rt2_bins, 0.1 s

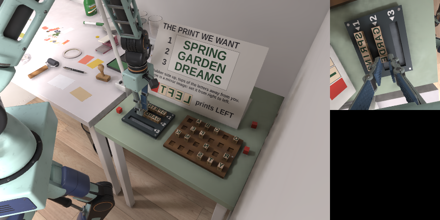R 358 271 47, 0 -1 -100, -71 -70 0, 17. Base. Camera 316 -364 673, 14 69 -71, 98 -21 -1

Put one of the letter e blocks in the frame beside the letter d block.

0 128 128 127 128 128 128 255 128 128 128
